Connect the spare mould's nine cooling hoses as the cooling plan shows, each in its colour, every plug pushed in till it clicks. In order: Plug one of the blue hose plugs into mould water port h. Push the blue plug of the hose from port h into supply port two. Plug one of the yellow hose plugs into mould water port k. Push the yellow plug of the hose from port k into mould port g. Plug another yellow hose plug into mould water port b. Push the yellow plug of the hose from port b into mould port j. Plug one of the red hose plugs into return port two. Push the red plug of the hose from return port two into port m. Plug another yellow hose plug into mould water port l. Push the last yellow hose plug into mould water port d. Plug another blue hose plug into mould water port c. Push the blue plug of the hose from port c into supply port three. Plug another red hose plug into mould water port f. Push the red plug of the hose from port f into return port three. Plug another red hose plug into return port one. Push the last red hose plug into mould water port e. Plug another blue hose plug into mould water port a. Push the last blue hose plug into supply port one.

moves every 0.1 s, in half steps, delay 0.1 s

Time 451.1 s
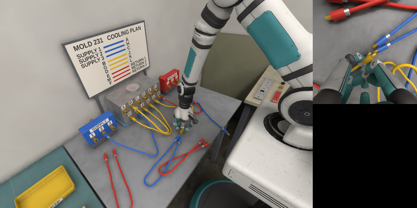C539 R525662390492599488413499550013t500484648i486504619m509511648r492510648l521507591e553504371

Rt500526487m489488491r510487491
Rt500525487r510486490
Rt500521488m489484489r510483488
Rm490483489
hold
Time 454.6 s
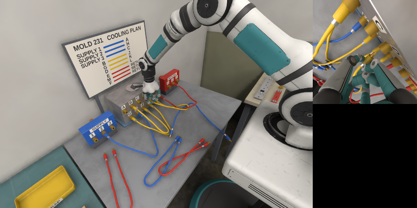C539 R484639429499600502574499567013t500487648i486504619m511512648r495513648l521507591e542513372

R502496500
hold
hold
hold
R500498500500508498500
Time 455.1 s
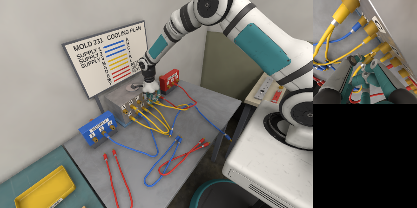C539 R484639429499600502574500567013t500487648i486504619m511512648r495513648l521507591e542513372

R498498500500516498500
R499498502500520498500
R499496502498518499500
R500496500498512499500
hold
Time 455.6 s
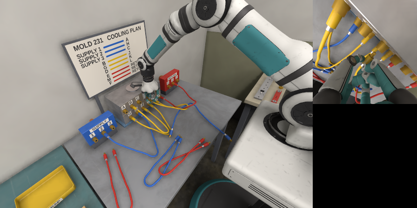C539 R483639430501600501583499556013t500487649i486504619m511512648r495513648l521507591e542515372

R502498500
hold
R500498502
R497498505497506497500
R494498508494512493500
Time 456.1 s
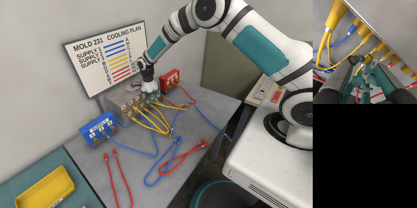C539 R483639430502600500584498555013t500487648i486504619m511511648r495514648l521507591e541515372

R490498511495510495500
R490496511
R492496508
R494496508
R495498505
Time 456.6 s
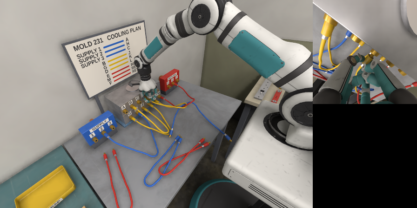C539 R481639432505600497586497551013t500487648i486504619m511511648r495514648l521507591e539520374

hold
hold
R496498507509500510500
R492496510516500517500
R491494513511502512500
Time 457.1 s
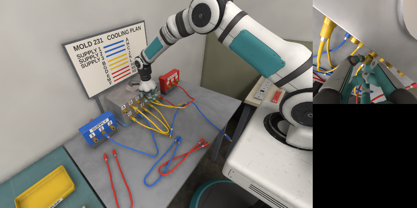C539 R480639433501600501586499551013t500487648i486504619m511512648r495514648l521507591e539519374

R487492516
R484494520503500503500
R483492523
R485490522
hold
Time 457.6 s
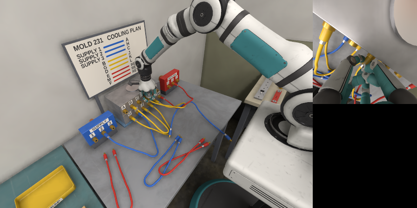C539 R478639434498600503586500551014t500488648i485504618m509513648r493515648l520508591e540519374

Ri499502497
Ri499503495
Ri499503494
Ri499504493
R491492515
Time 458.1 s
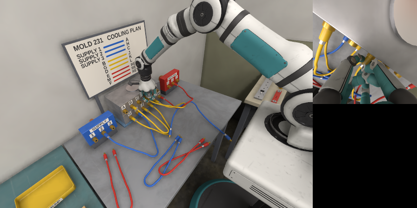C539 R478639434498600504586500551014t500487648i484505617m509513648r493515648l520508591e540519374

R496494509
R502494501
R506496499i499500501
R507498496i498499502
R507498496
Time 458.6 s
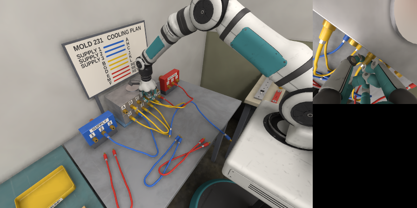C539 R479639434497600504586500551013t500487648i486505617m510512648r495514648l521508590e540517373

Ri498501498m488485489r506482489
Rr506482490
Rm487485489
Rt500506495m501502499r499500498
Rt500487501m504507500r494505500
Rt500486502m503507500r492504500
Rt500486501m503507500r490502500
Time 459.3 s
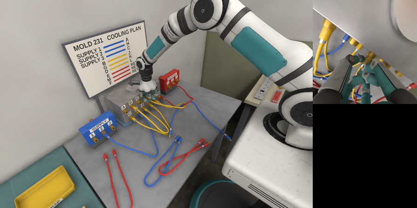C539 R479639434497600505586500551018t500485648i485504619m512514648r495516647l521507591e541516373

Rt500491500m501502500r490502500
Rt500500498m499499499r497501500
Rt500506497r500501500
Rt500507497m499499499r502499500
Rt500504499r501499500
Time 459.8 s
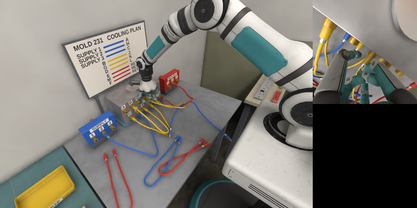C539 R479639433497600505586500551032t500474648i485504619m514518648r486519647l521507591e541516373

hold
hold
R512470489
R524448473500494500500
R535460450495466497500
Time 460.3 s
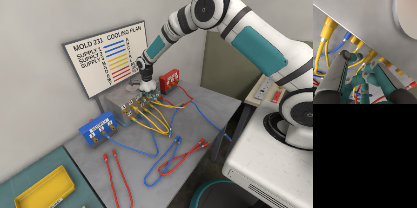C539 R480638433497600504586500551029t500478647i485504619m513518647r487519647l521507591e542514372

R539488433490436492500
R535500432489420488500
R530500439491414488500
R528500446494414485500
R526498448496414484500
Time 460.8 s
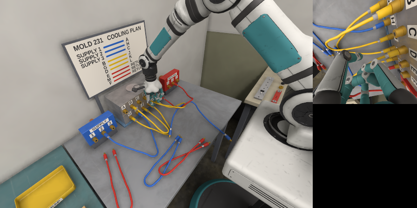C539 R489632416504600498545500590029t500478647i485504619m513518647r487518647l521507591e546505365

R524500449498414484500
R524500449501414485500
R526502448502414485500
R526504448507414486500
R528508446509414487500
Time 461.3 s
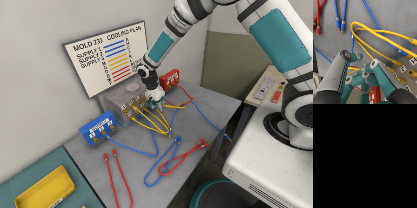C539 R496633402517598507464499593029t500478647i485504619m513518647r487518647l521507591e545500356

R529512443509416487500
R534524444512418491500
R533536449511424493500
R525546469507446496500
R514550490504472499500
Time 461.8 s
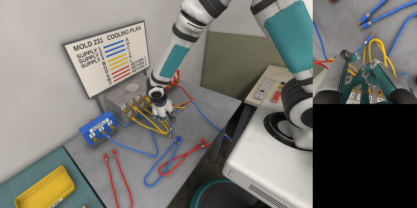C539 R503638388512595530408499540029t500478647i485504619m513518647r487518647l521507591e546494345

R506534500502488500500
hold
hold
hold
hold
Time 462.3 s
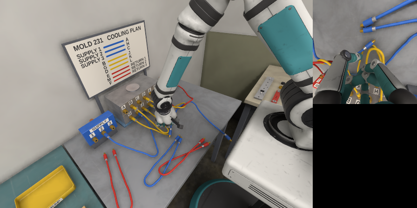C539 R504646387509594533404499527029t500478647i485504619m513518647r487518647l521507591e543497346

hold
R504498501
R505498503
hold
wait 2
R513510517
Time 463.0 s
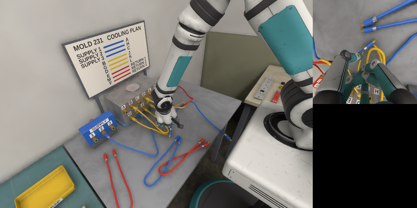C539 R505646387509594533404499527029t500478647i485504619m513518647r487518647l521507591e543497346

R523520535498500500500
R527526543496500501500
R524530537
R515542521499502502500
R507548504499502502500
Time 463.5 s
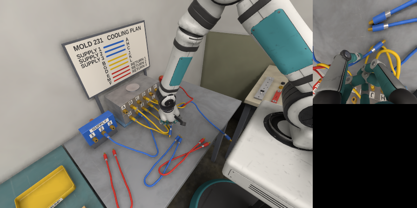C539 R509650395509595532404500527029t500478647i485504619m513518647r487518647l521507591e542500353

R498542484498500500500
R492530467
R490518459
R493510463
R497502478
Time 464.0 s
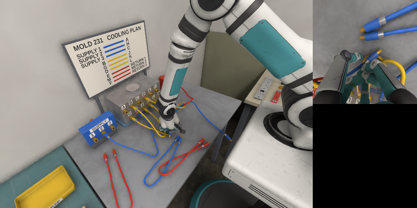C539 R509661392508595530404500528029t500478647i485504619m513518647r487518647l521507591e535507354

Rm501500500
hold
hold
hold
hold
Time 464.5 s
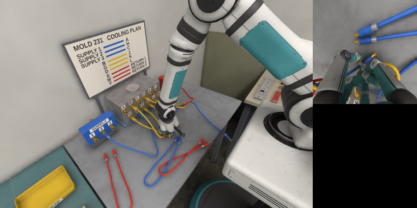C539 R508662388508595530404500528028t500478647i485504619m512518647r487518647l521507591e534507352

hold
hold
R502500500
hold
R502500500
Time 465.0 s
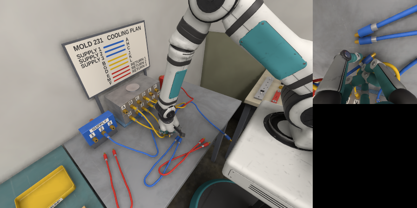C539 R507662388508595530404500528028t500478647i485504619m512518647r487518647l521507591e534507352

hold
hold
hold
hold
R504500499
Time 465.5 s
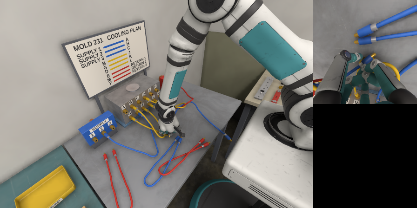C539 R507662388508595530404499528028t500478647i485504619m512518647r487518647l521507591e534507352

hold
hold
hold
Rt500510500m496493500r504494500
hold
